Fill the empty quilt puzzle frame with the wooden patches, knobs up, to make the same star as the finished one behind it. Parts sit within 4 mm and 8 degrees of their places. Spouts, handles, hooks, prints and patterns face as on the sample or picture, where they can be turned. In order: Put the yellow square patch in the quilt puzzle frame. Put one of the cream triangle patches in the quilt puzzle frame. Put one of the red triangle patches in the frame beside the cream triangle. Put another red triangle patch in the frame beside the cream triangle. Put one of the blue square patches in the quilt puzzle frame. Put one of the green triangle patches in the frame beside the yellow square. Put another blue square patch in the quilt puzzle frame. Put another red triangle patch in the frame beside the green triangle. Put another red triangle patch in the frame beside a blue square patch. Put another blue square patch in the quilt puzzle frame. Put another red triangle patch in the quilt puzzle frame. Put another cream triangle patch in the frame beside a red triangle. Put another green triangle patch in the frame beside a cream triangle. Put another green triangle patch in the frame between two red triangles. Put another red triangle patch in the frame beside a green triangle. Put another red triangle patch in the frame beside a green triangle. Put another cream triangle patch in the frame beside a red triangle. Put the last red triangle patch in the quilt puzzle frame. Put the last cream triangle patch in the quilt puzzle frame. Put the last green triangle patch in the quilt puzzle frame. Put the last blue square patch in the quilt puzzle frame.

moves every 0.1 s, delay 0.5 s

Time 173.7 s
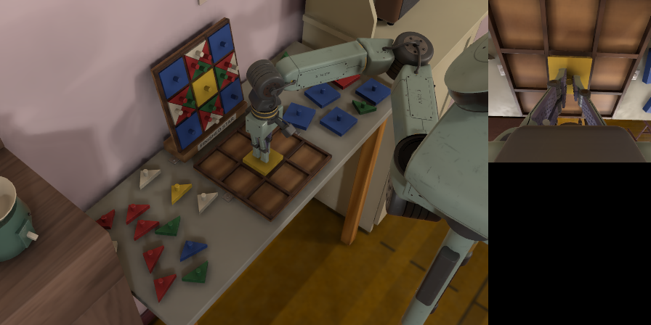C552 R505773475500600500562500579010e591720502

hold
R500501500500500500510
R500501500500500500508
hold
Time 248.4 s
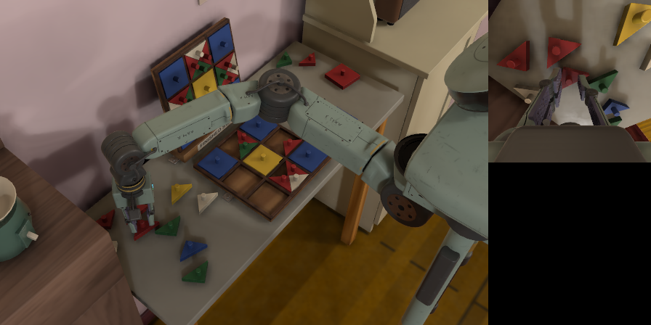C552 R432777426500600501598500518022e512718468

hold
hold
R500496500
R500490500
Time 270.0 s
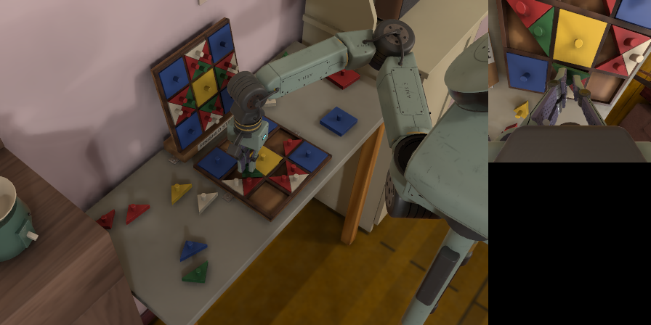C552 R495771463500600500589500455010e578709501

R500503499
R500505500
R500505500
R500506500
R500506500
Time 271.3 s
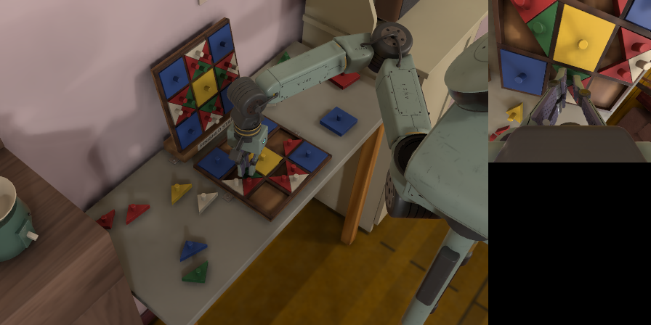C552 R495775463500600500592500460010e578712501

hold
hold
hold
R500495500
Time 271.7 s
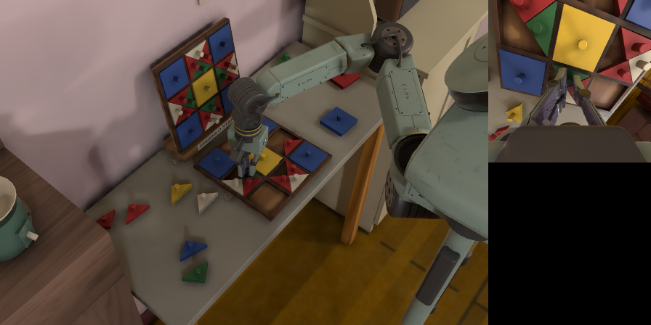C552 R495775463499600500592501460014e578712501

R500490500
R498485496500501500500
R496484489500502499512
R489489473500505499500
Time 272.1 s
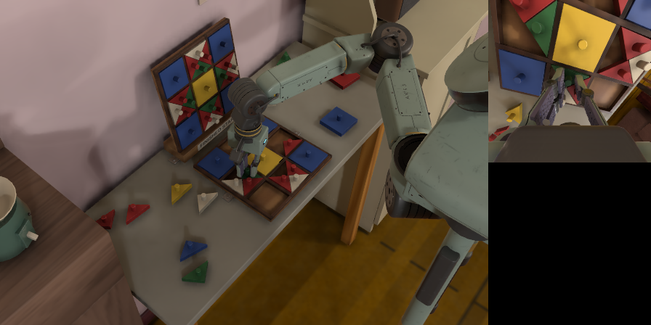C552 R495775463500600500592500460018e578712501

R483495457500509500500
R477500444500512500500
R475500437500513500500
R473500432500513500500e436496478
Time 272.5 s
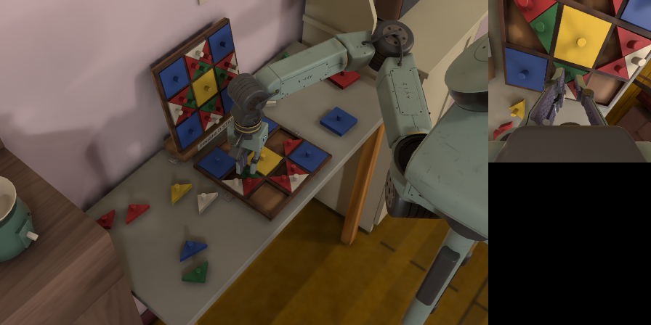C552 R494770461500600500591500459019e576709500

R474500433500513500500e436507476
R473500432499514501500e438506470
R473500433499514501500e442499463
R475500437499513501500
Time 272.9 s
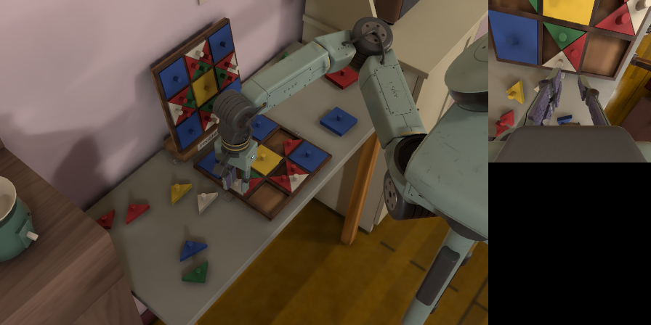C552 R486769440500600501584500446030e557703495

R478500444500512501500
R483502459500509501500
R489504474500505500500
R495506490499502500500
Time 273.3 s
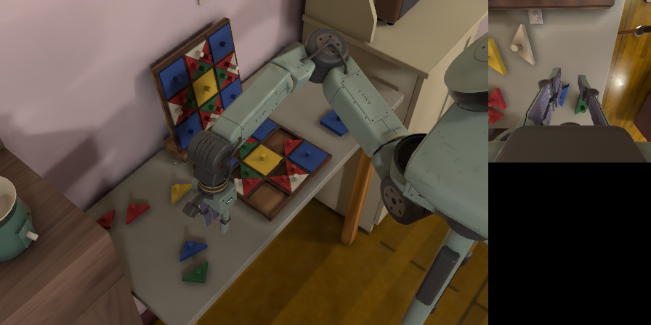C552 R475769412501600501572500431030e531704482

R498506497
hold
hold
hold
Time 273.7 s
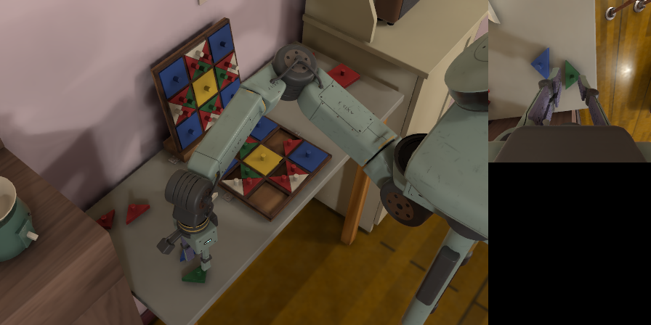C552 R468769394501600501563501422030e517703469

R500507500
R500514499
R500516499
R500512499500500500470
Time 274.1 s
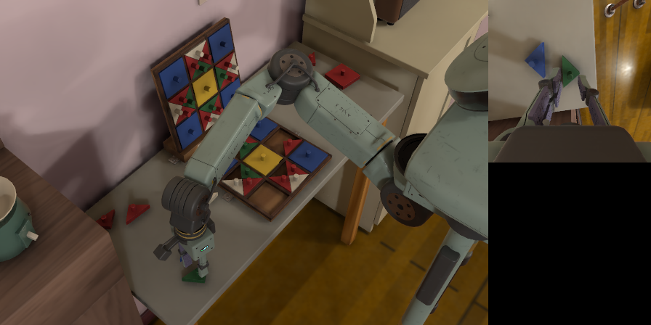C552 R467771393501600500562500422030e517704469

R500506499
hold
hold
hold
hold
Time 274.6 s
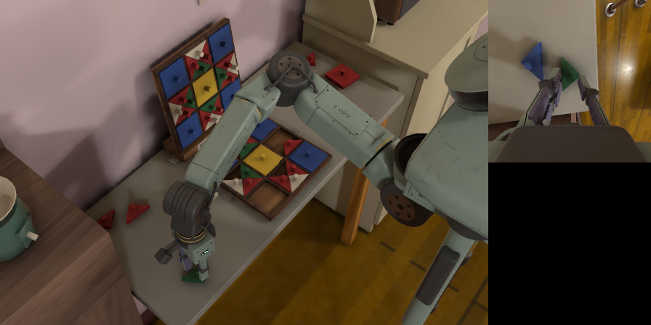C552 R467776393501600500562500422030e516706469

hold
hold
R500499500
R500495500
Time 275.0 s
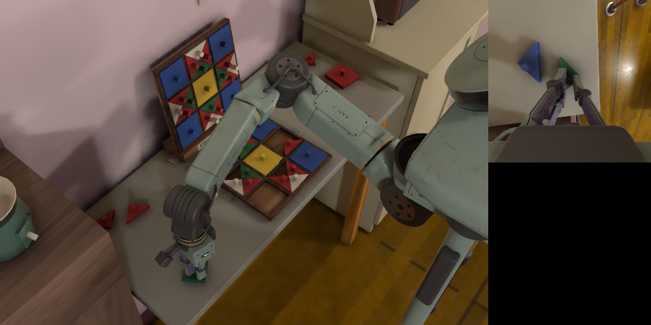C552 R467777393500600500562500422011e516706469

R501489501
R504478506
R508471513500499500500e512498512
R519475528500498500500e523507527
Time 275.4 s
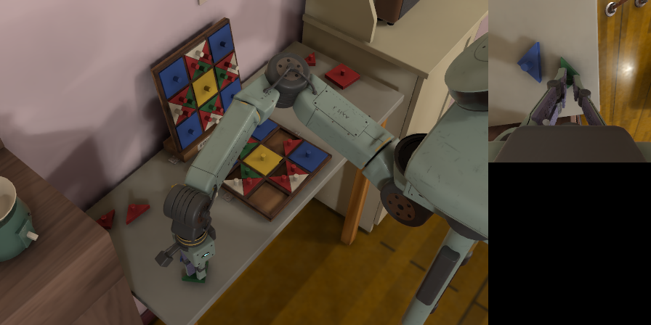C552 R467777393500600500562500422010e516706469

R529487542500497500500e535509537
R537495554500496500500
R540498558500496499500
R543500562501495499500
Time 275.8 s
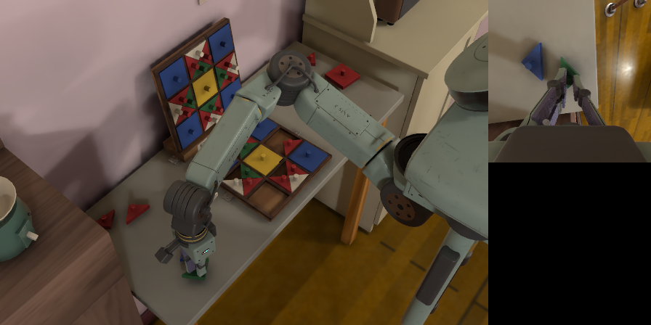C552 R468770395500600500562500422010e519704471

R543501563501495499500
R543501562500495499500e576507528
R543501562500496499500e579508521
R542500560501496499500
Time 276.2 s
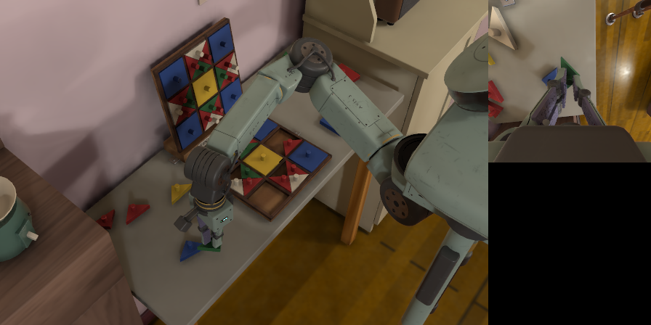C552 R480765412499600500566501425010e537707488

R542500560501496499500
R536501552500496499500
R528502542500497499500
R518507527501498499500
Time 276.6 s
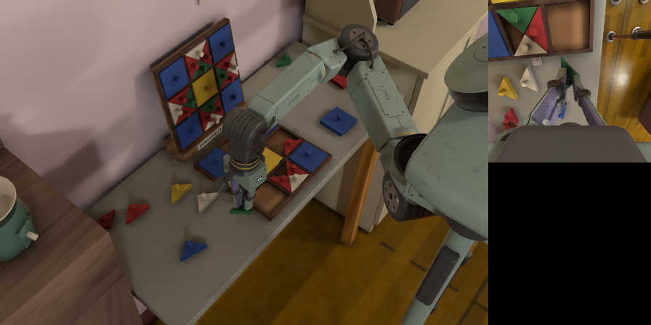C552 R498765437499600499571500429010e568710500

R509512513
R502514503
R500512501
R500507500
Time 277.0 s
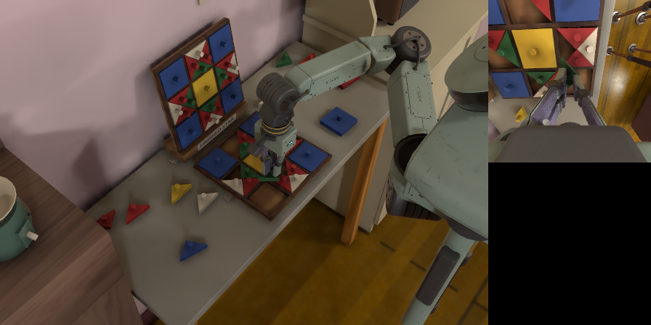C552 R514765460499600499575500433010e595717501

hold
hold
R499500500500499500500
R498501500500498500500
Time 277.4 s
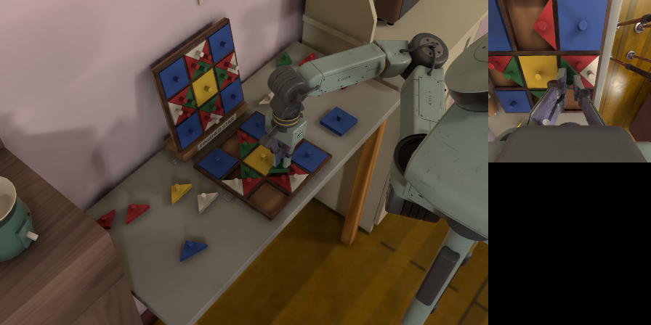C552 R517769465500600500575500434010e599720501

R497502501500496500500
R498503501
R500504500
R501503499
R502501498
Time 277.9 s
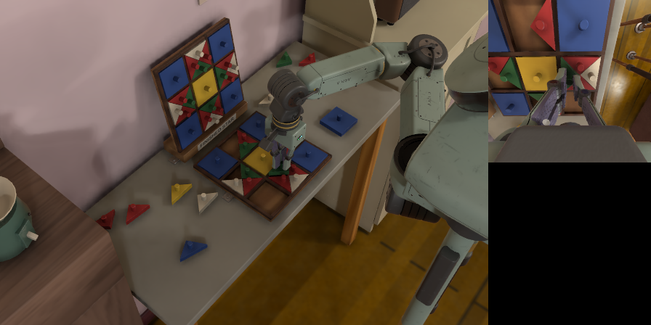C552 R517771465500600500576500435010e599721501

R502502499
R501504500
R500505500
R500504500
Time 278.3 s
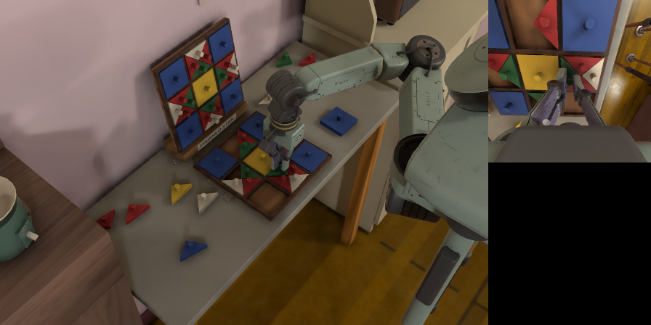C552 R516772465500600500578500437010e599722502

R500504500
R500504500
R500503500
hold
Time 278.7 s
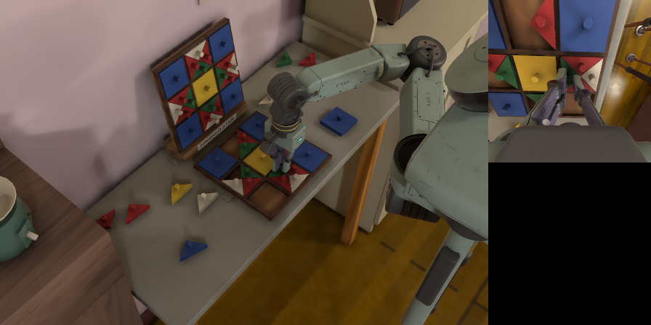C552 R517773465500600500578500437010e599722502

hold
R500501500500500500510
R500501500500500500508
hold
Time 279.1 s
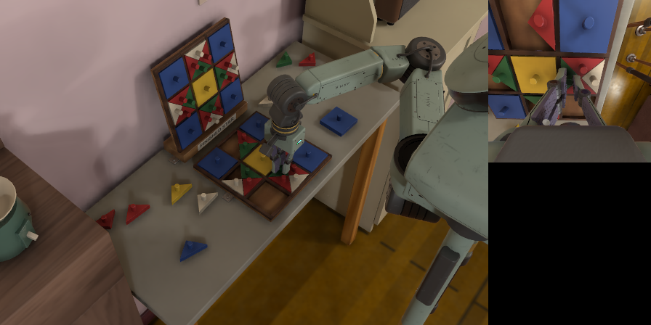C552 R517775465500600500578500437010e599723502

hold
hold
hold
R500495500
R500490500
